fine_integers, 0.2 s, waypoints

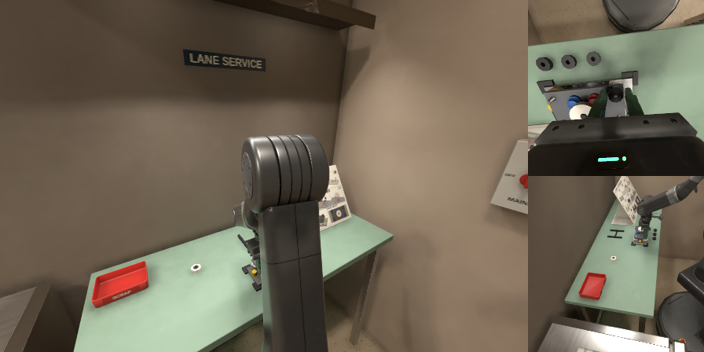R 453 183 58, 0 0 -100, -73 68 0, 33. Base. Camera -80 28 606, 90 27 -35, 29 -96 0
45331,18323,5811,-12489,28814,-33,3274,0,0,0

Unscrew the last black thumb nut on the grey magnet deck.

45340,18323,5820,-12518,28803,-36,0,4,10,0
